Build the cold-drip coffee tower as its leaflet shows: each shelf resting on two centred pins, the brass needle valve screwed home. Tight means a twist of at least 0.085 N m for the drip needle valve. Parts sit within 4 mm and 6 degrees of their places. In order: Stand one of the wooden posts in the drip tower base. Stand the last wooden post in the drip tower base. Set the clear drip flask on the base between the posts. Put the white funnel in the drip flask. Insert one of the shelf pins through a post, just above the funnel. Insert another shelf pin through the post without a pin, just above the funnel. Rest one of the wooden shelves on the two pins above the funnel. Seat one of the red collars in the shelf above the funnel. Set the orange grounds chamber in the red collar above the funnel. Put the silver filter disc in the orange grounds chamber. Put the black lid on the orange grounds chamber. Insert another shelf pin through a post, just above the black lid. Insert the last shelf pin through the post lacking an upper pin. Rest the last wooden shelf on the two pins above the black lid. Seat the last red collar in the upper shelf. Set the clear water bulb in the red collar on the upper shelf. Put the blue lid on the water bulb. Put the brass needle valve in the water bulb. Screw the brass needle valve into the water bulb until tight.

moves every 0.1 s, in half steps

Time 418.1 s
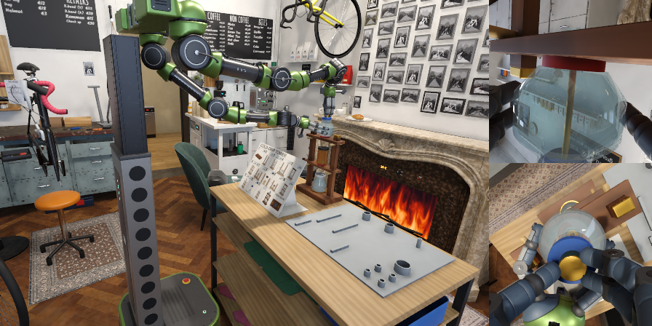C518 R606546621502600501504501400016t500483644i512517646m488516646e529502563 L607566621594521473528500596080t500548646i512451646m488452646e463541617

R495496498500522500500i500487495m500488496
R494496500500532500500i500486495
R494496500500532500500t500516494m500487495
R494496500500524500500i500486495
hold
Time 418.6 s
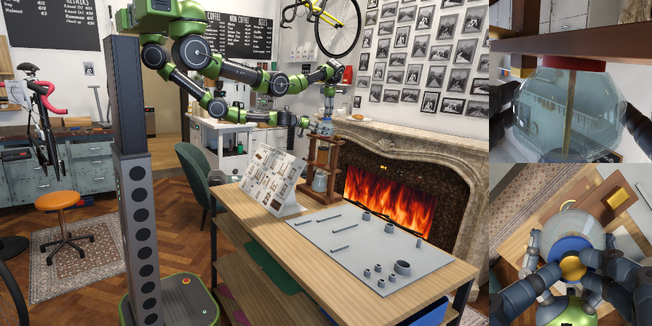C518 R606545621501600501485501401015t500484644i512516646m488515646e528508563 L607566621594521472528500596080t500548646i512451646m488452646e463541617

hold
hold
hold
R494496500500516500500
R494496500500532500500
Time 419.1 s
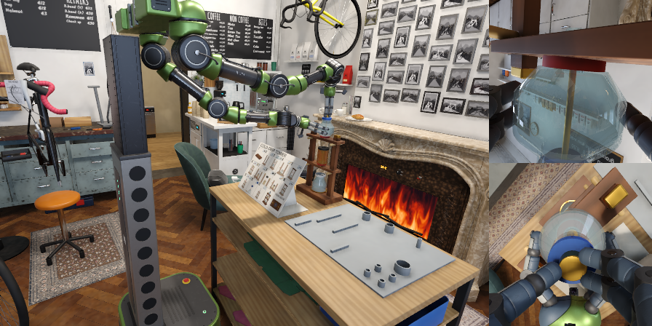C518 R607545621501600501479501402015t500484644i512516646m488516646e527509563 L607566621594521472529500596080t500548646i512451646m488452646e463540617

R494496500500542500500
R496498500499546498500
R496498500499546498500
R496498501500544500500i500488495m500485494
R496498501500530500500
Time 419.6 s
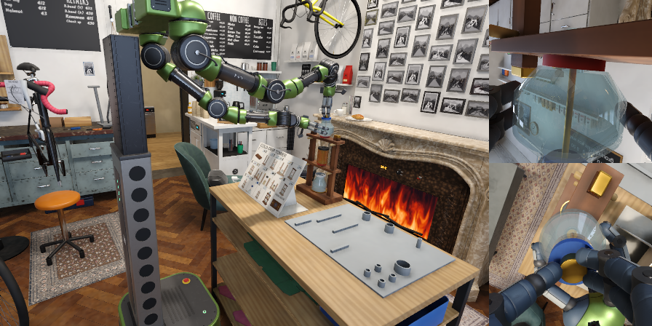C518 R607545621502600501450502414014t500484644i512513646m488518646e524515564 L606566621594521472529500596080t500548646i512451646m488452646e463541617

hold
Ri500491496m500482493
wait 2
R494498500498504501500t500507497i500495498m500491497
Rt500501500i500499500m500499500 Lt500483499i500514500m500513500
Rt500498500i500502500m500501500 Lt500494500i500505500m500505500
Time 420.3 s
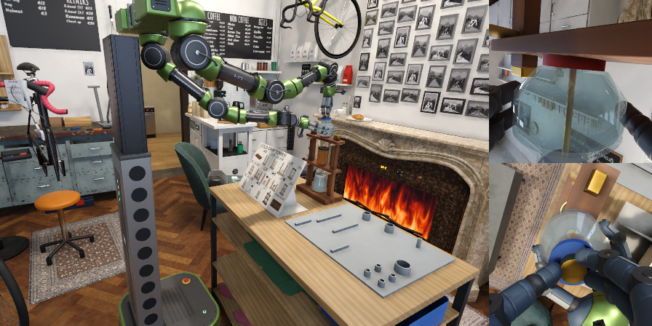C518 R607545621502600500446501416015t500484644i512513646m488519647e524515565 L606566621594521472528500596080t500548646i512451646m488452646e463541617

Rt500497500i500503500m500502500 Lt500501500i500499500m500499500
R496500500500500500500t500497500i500504500m500503500 Lt500502500i500498500m500498500
Rt500492500i500511500m500508499 Lt500503500i500497500m500497500
Rt500486501i500518500m500510500 Lt500504500i500496500m500496500
R496494500t500489501i500518500 Lt500512500i500489500m500489500
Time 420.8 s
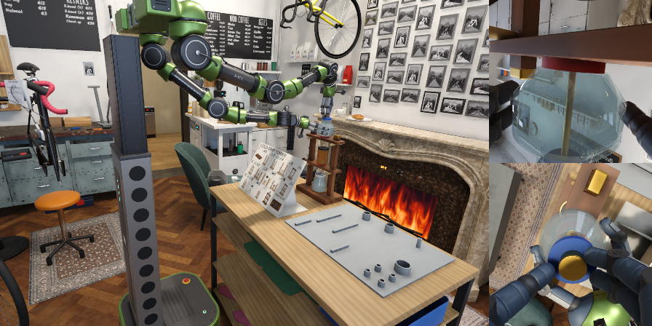C518 R607545621502600500446501416028t500477644i512520646m488524646e524516565 L607566621594521473528500596086t500551645i512448646m488449646e463541617

R496478500i500509500 Lt500513500i500489500m500487500
R494458500i500501500 L490494502m500490501
R496438500 L472492507i500496500
R496426500t500499500m500501500 L452488515
R496416500 L433484520
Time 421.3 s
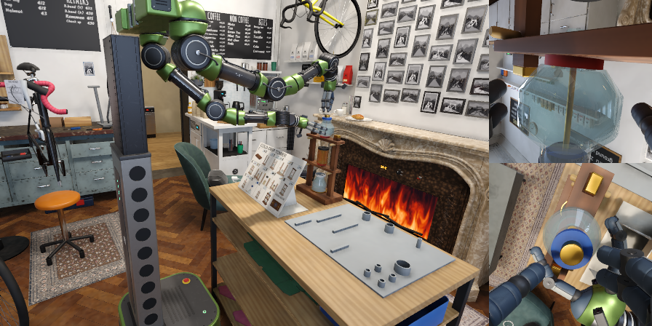C518 R607537621502600500446501416045t500469645i512531646m488530647e525511566 L604565622594521473528500596112t500565646i512436646m488435647e459545617

R494408500 L421478523
R494406500 L415478523
R494408500 L415480525
R496418500 L417480524
R496436500 L419480524
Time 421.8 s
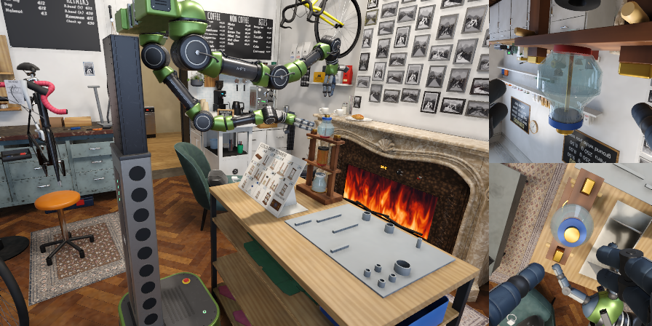C518 R607518621502600500446501416046t500468645i512531646m488531647e528499567 L587561627594521473528500596112t500565646i512436646m488436647e443559619

R496460500 L417480524
R496480500 L419480524
L428482520
L439486515
L461492511
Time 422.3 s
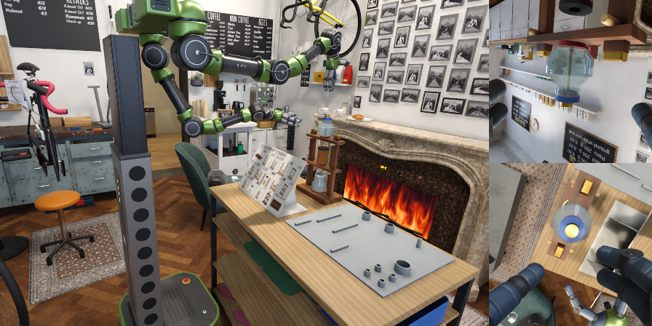C518 R607513621502600500446501416046t500468645i512531646m488531647e528495568 L571558632594521473528500596112t500565646i512436646m488436647e430567619

hold
L494496500
L497498499
hold
hold
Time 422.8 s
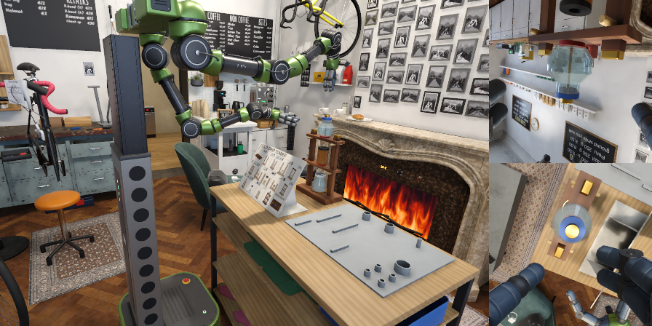C518 R607513621502600500446501416046t500468645i512531646m488531647e528495568 L569557632594521473528500596112t500565646i512436646m488436647e428568620

hold
hold
R496500500 L499500498
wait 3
R495498498
hold
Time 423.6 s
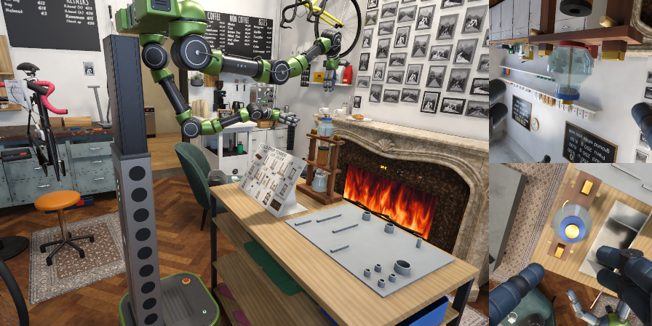C518 R607513621502600500446501416046t500468645i512531646m488531647e528496568 L569558632594521473528500596112t500565646i512436646m488436647e428568619

hold
hold
hold
hold
hold
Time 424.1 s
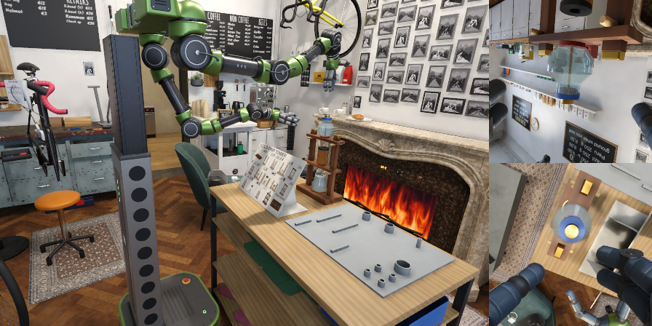C518 R607513621502600500446501416046t500468645i512531646m488531647e528496567 L569558632594521473528500596112t500565646i512436646m488436647e428568619

hold
hold
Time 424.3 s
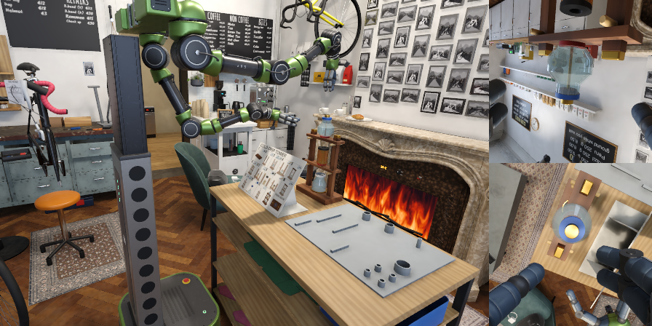C518 R607513621502600500446501416046t500468645i512531646m488531647e528496567 L569558632594521473528500596112t500565646i512436646m488436647e428568619

hold
hold
hold
hold
hold
R496498500
done
